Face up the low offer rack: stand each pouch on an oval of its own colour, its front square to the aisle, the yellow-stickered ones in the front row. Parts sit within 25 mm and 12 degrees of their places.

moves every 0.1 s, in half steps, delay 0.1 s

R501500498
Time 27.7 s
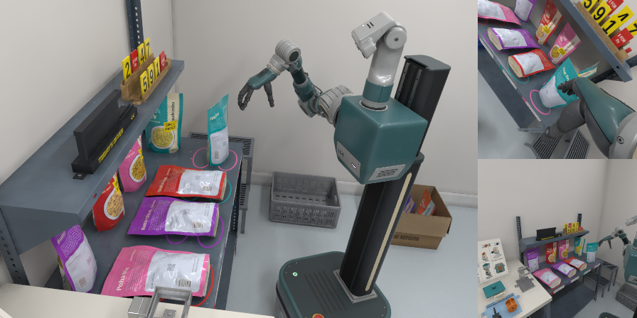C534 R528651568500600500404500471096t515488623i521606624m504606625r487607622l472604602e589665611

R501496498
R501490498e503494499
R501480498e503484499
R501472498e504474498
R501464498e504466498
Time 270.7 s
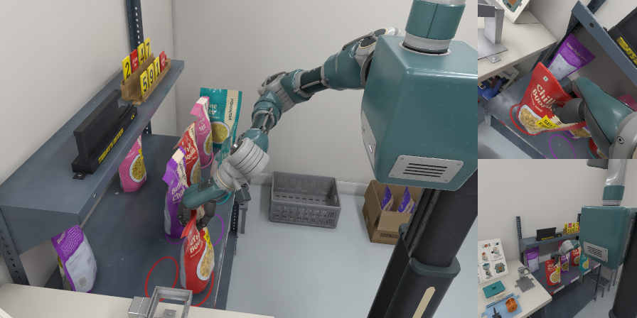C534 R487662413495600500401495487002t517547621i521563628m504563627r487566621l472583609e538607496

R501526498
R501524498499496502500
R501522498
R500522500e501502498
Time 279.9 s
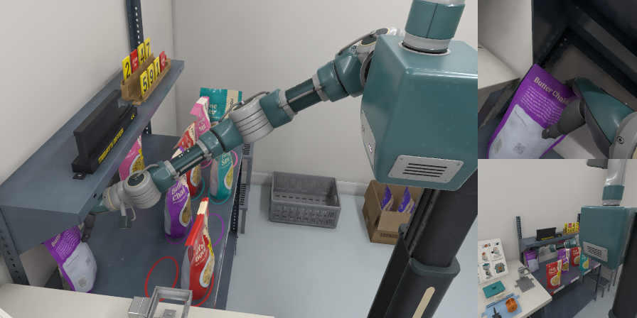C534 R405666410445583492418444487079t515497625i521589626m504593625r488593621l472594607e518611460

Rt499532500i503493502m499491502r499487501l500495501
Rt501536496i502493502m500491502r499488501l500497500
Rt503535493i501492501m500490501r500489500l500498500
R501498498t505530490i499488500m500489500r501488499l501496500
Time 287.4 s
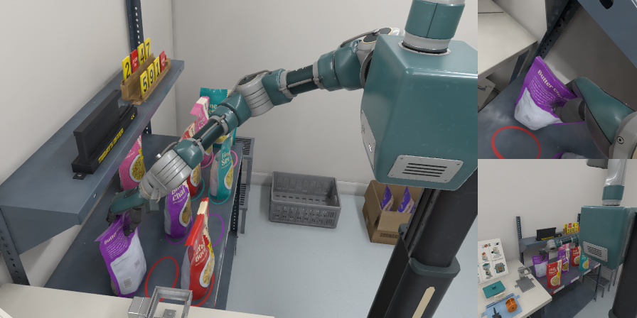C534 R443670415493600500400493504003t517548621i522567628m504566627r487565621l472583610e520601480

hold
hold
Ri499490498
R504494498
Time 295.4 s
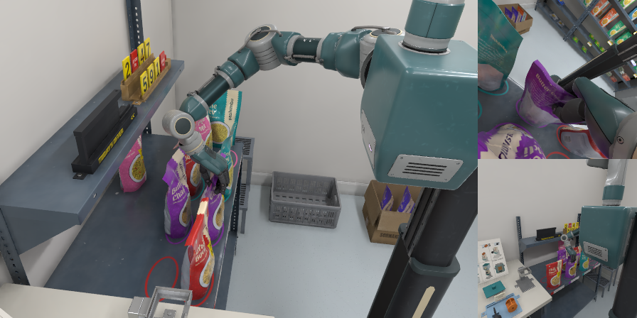C534 R491668465491600500600509502002t517547621i522564628m504565627r487565621l472583610e526576502

R499512497
hold
hold
hold
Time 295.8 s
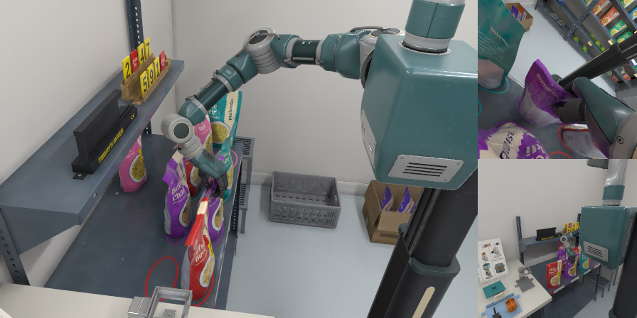C534 R490671465491600500600509502002t516548621i522563628m504565627r487565621l472583610e525578501

hold
hold
hold
hold
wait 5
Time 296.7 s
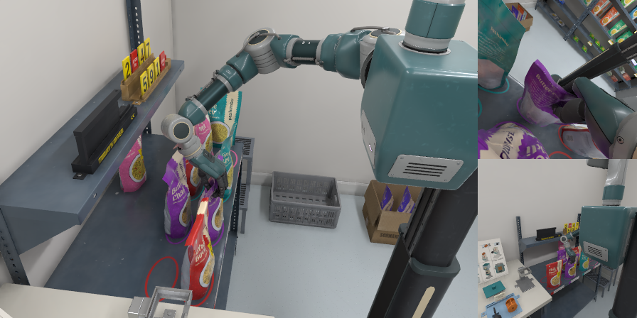C534 R490671465491600500600509502002t516547621i522563628m504565627r487565621l472583610e525578501

hold
hold
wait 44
R504500498
R509500496
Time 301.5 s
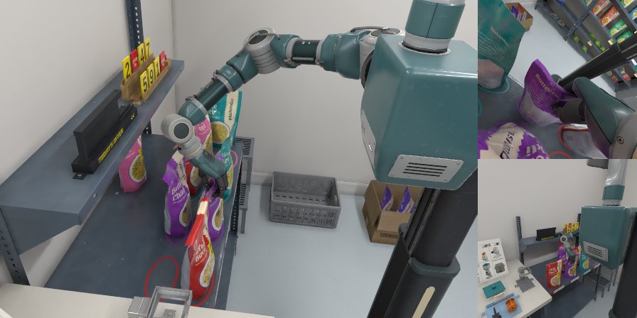C534 R490671465491600500600509502002t516547621i522563628m504565627r487565621l472583610e525578501

R512502496503500499500
R514502497
R512502496500500500500
R511502497
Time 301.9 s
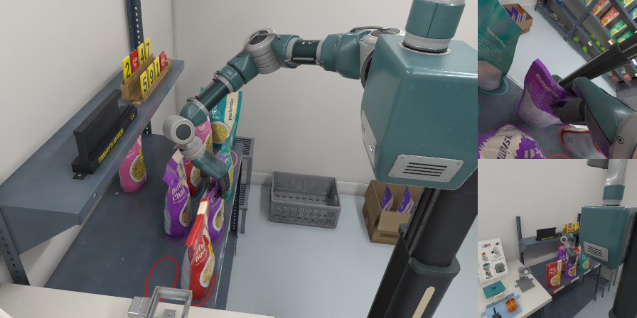C534 R492671465492600501600508502002t516547621i522563628m504565627r487565621l472583610e525578501

Re498498499
R506500499
hold
hold
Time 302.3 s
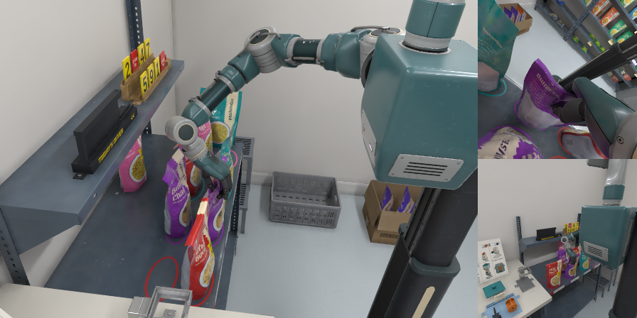C534 R493672465492600500600508502001t516548621i522563628m504565627r487565621l472583610e526578502

hold
hold
hold
hold
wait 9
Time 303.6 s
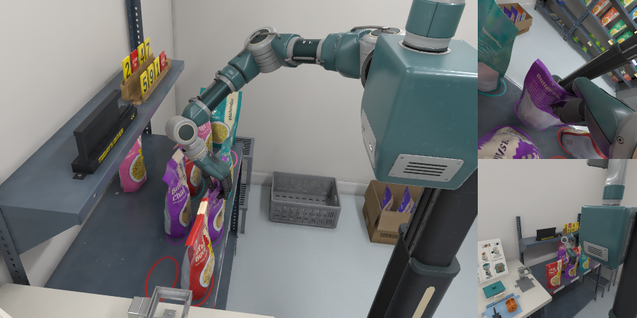C534 R493672465492600500600508502001t516548621i522563628m504565627r487565621l472583610e526578502

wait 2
R492492490t501501499i499495497m500493498r500494500l500493500
R484486483t499478504i498501497m500498498r500499500l500487501
R482486480t499469503i498508496m500505498r500506500l500493500
R486492484t500465501i498516497m500514499r501512500l501502499
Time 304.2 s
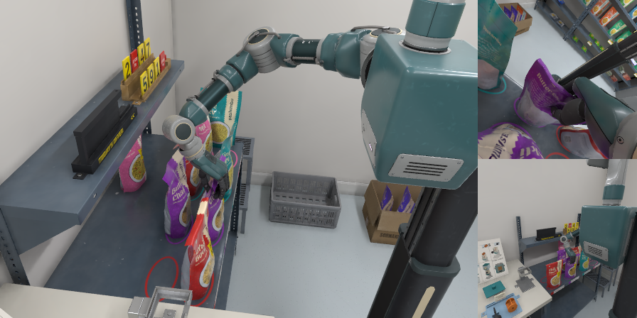C534 R491670463492600500600508502012t515536624i521562625m504563625r487563621l472574610e525577501

R494494491t500479500i500518500m500516500r500516500l501511499
R498494496t500488500i501516502m500517501r500514501l500515499
R501490498t500490500i501515501m500517500r500516500l500513499
R502486497t500487500i501516500m500518500r500518500l500512497
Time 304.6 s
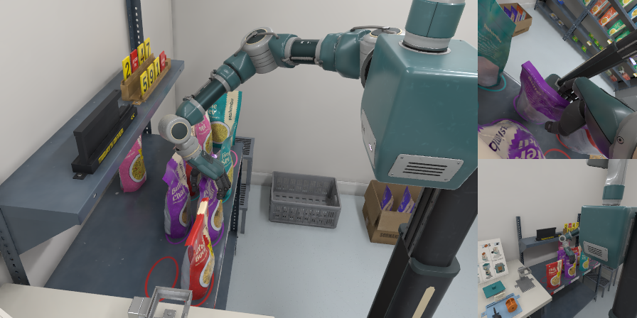C534 R490669461492600500600508502061t515508624i521584625m504583625r487582622l472587609e523577499

R502478497t500488500i500512500m500513500r500516499l500508497
R502472497i500507500l500507497
R501478498l500505498
Rr500501500
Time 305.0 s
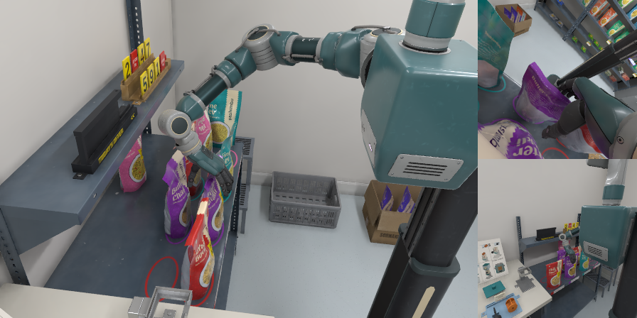C534 R490665461491600500600509502090t515494624i521599625m504599626r487599621l472598606e524576500

hold
hold
hold
hold
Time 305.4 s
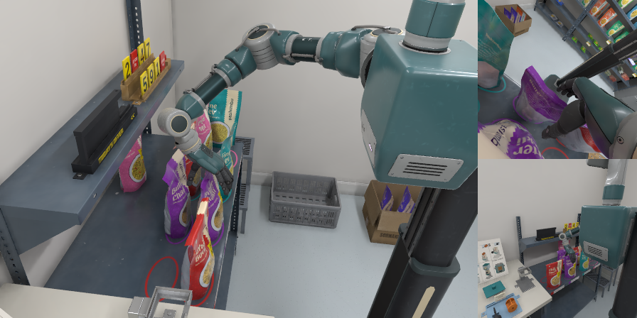C534 R490664461492600500600508502090t515494624i521599625m504599626r487600621l472600605e524575501

hold
hold
hold
hold
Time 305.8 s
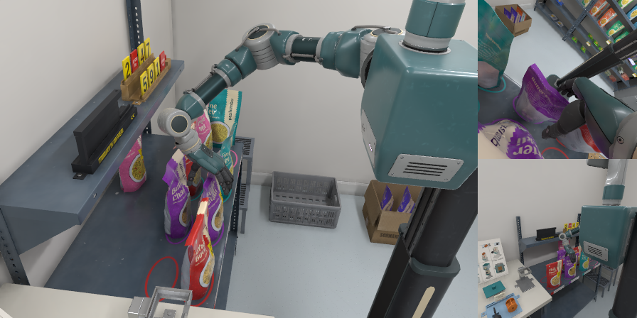C534 R490664461492600500600508502090t515494624i521599625m504599626r487600621l472600605e524575501

hold
hold
hold
hold
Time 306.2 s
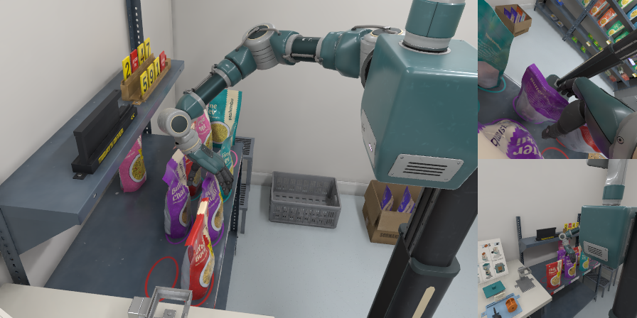C534 R490664461492600500600508502090t515494624i521599625m504599626r487600621l472600605e524575501

hold
hold
hold
hold
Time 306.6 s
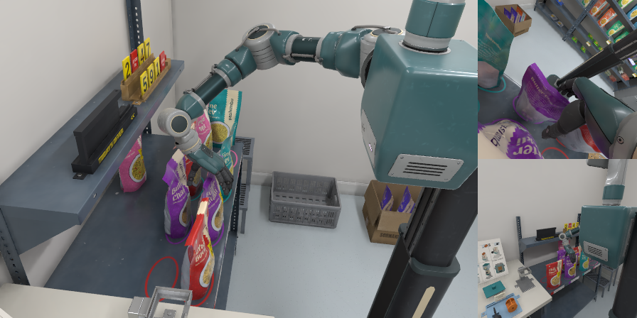C534 R490664461492600500600508502090t515494624i521599625m504599626r487600621l472600605e524575501

hold
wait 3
R501476498
R501450498499500502500e506470513
R501418498499502502500e512454522
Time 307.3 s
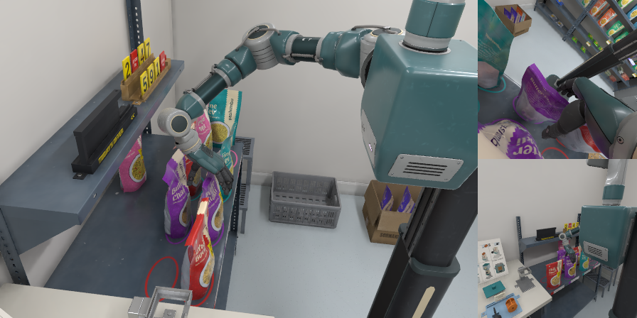C534 R490663461492600500600508502090t515494624i521599625m504599626r487600621l472600605e524575501

R502404501499506502500e518450525
R498408508499518502500
R495426516500530500500
R492456528501548498500
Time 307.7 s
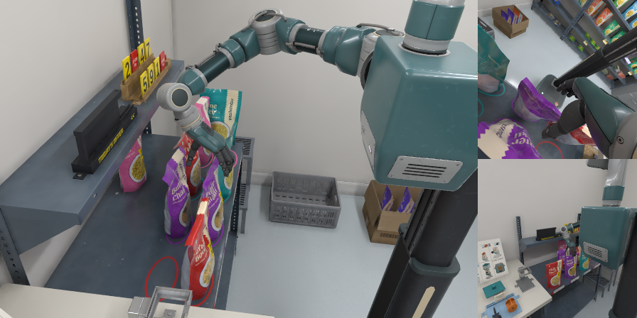C534 R489646462490599500599510497090t515494624i521599625m504599626r487600621l472600605e528565506

R488478535501562498500
R487494541501570498500e535500526
R486498543498572499500e534500525
R486500543498574499500
